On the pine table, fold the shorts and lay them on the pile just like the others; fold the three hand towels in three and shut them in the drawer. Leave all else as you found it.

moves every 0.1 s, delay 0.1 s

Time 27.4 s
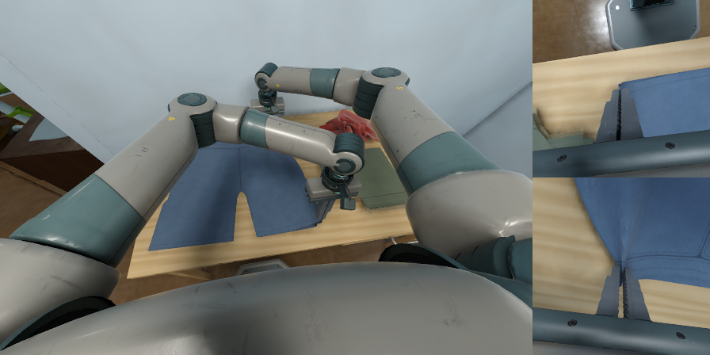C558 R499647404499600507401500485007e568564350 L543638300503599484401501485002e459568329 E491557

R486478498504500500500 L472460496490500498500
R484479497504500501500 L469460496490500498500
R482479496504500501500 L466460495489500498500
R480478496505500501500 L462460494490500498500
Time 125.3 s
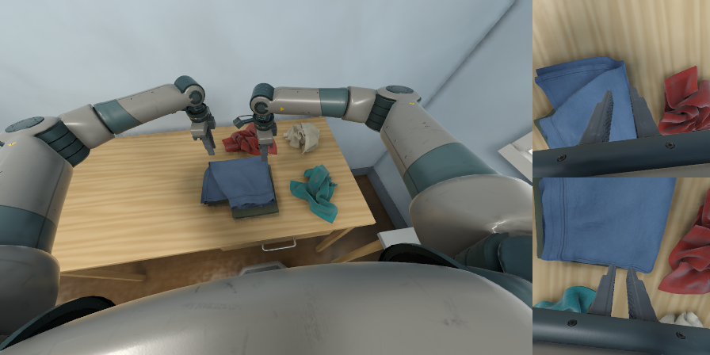C558 R497647365500600501485499599018e581573346 L442645375500600500497500600027e383571314 E491557

R511509451499500500496 L504499497500511500503
R510510455 L504499496500511500500
R509511457 L505499496500511500503e502496502
R508513461e506511495 L505499496500511500500
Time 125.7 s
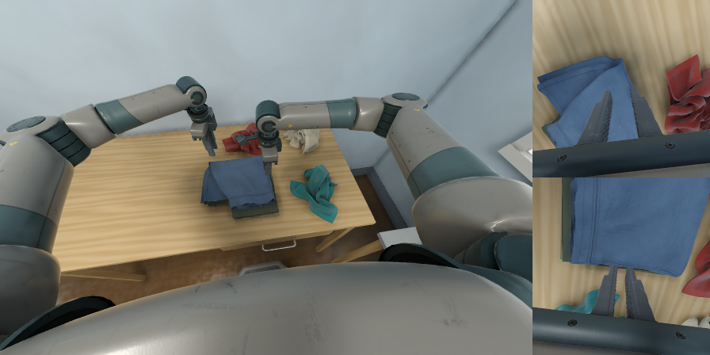C558 R501650349500600500485499599014e586577344 L443646374500600500509500600030e383571314 E491557

R507515463e505511495 L505499496501511500500
R506518466 L504499496500511500500
R506520468 L504499496500511500500
R505522474 L504499496500511500500
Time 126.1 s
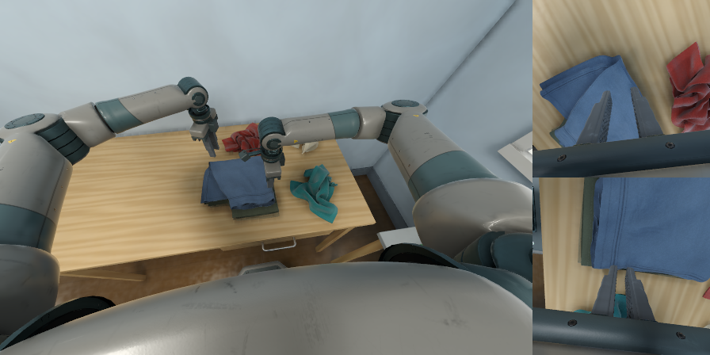C558 R503655338500600500485500599014e588580342 L445646373500600500521500598031e383569314 E491557

R504521480 L505499496500511500503
R502520487 L505499496500511500500
R501518493 L504499496500511500500
R500517496 L504499496500511500500
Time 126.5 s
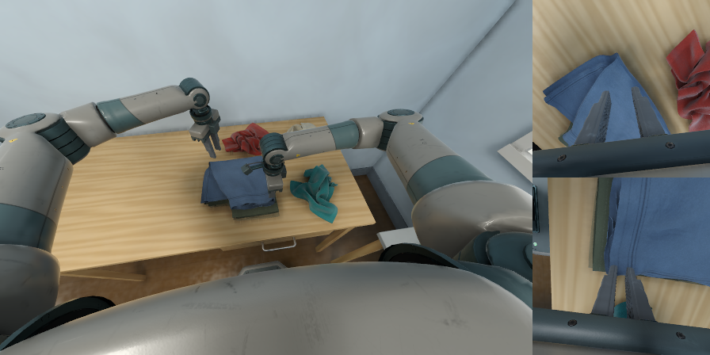C558 R505661331500600500485500599014e588586340 L446646372500600500532500595034e384569315 E491557

R500516498 L504499496500511500503
R500516499 L505499496500512500500
R501515499 L505499496500512500500
R501514499 L505499496500511500500
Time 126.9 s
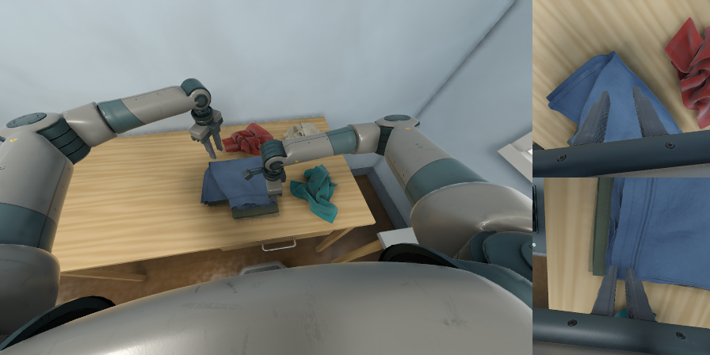C558 R505667330500600500485500599014e588589339 L447646371500600500543500590037e384569315 E491557

R500513499 L504499496500511500500
R500512500 L504499496500511500500
R500511499 L504499496500511500503
R500508499
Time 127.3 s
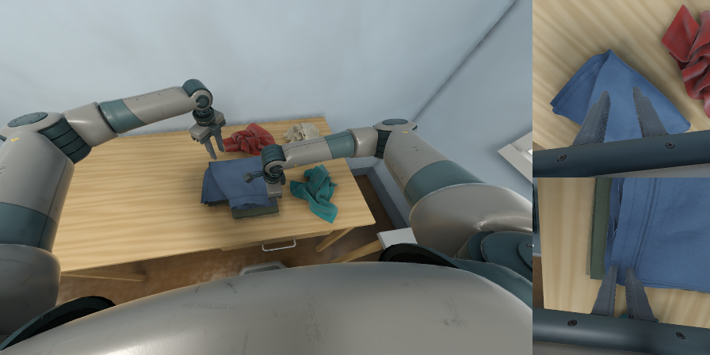C558 R505671331500600500485500599014e588591338 L448646371500600500554500584037e384569315 E491557

R500508499
L501500500500502500500
L500500500
hold
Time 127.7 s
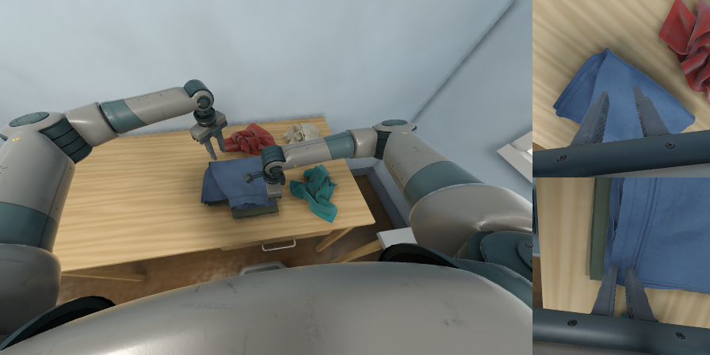C558 R504672331500600500485500599014e588592339 L449646371500600500560500580040e384569316 E491557

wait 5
L499499500
hold
hold
L499499500
hold
hold
R500505499
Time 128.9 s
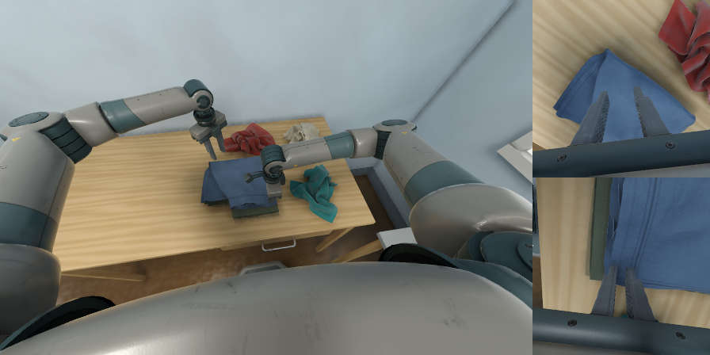C558 R504672331500600500485500599014e588592339 L449646371500600500560500580040e384569316 E491557

R501495499500501500500 L504500498500503500500
R501482499 L508500497500507500503
R503471498500502500500 L514499495500510500500
R504464498500502500503 L517498494500512500500
R506467496500502500500 L520498493500512500500
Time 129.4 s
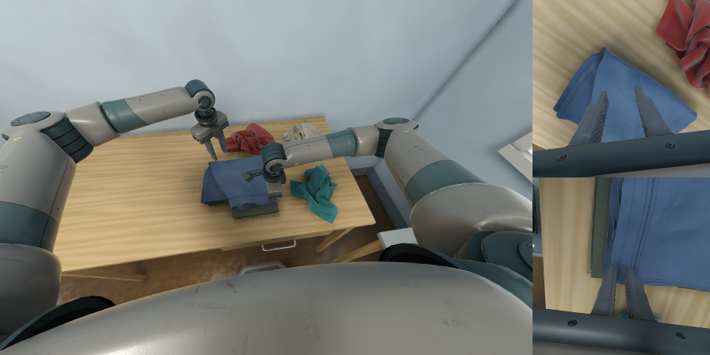C558 R505668331500600500486500599014e589590339 L451646370500600500564500577043e386569316 E491557

R507473496500503500503 L522499493500512500500
R511482495500505500500 L525500493500512500500
R516488495500508499503 L527500493500512500500
R524492493500510499500 L530500493500513500503
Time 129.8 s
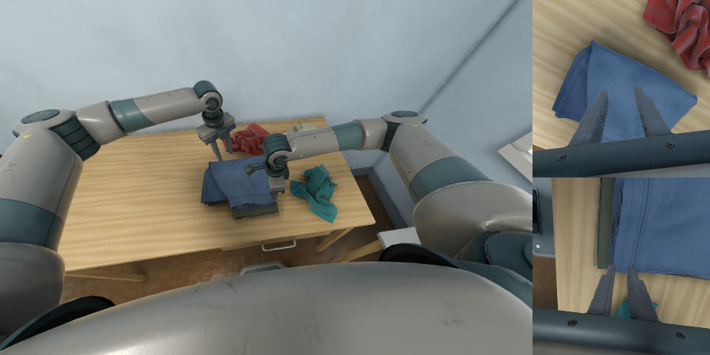C558 R507659330499600500489500599020e591585340 L457646368500600500573500568043e389569318 E491557

R531494491500511500504e530494490 L533500493501513500500
R539495489500512500500 L538501493501513500500
R544495488500512500504 L543502492500513500500e532501514
R547496487500512500500 L548503492500513500500
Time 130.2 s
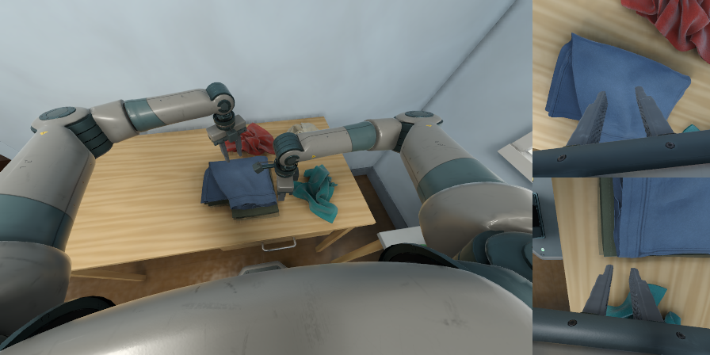C558 R515657328500600500500500600027e600584337 L467646366500600500582500557046e395570321 E491557

R548497487500512500504 L550504493500513500500
R545498487500511500500 L551504493500513500503
R541498488500511499500 L551505492500512500500
R536499488500510499500 L549506492500513499500
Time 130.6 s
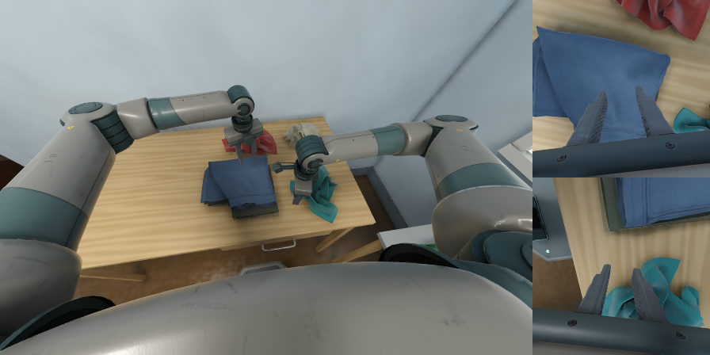C558 R530656324499600500513500599035e614582330 L482647364499600500589501545048e407570326 E491557

R532500490500508499504 L546506492500512499500
R529501490500507500500 L542507492500511499500
R527501491500506500500 L540507492501509500500
R526502490500506500500 L538508492501508500500
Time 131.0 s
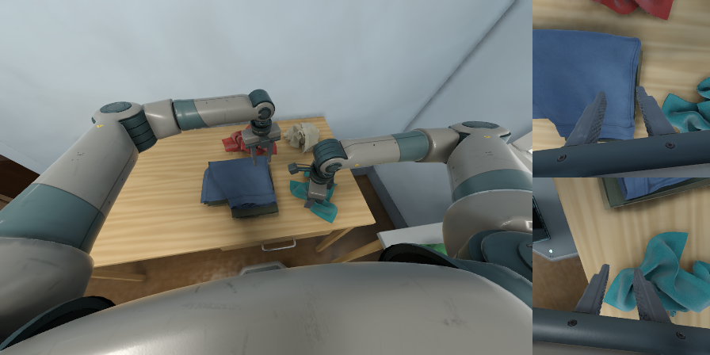C558 R540656321500600500523500597039e625580322 L496649362500600500594500533049e419572328 E491557

R526503491500506500503e524492479 L537508493501507500500
R525504491500506499500e523493480 L535509493500507499500
R524505492500506499500e521492481 L534510493500507499500
R523506492500506500500 L532512493500507499500
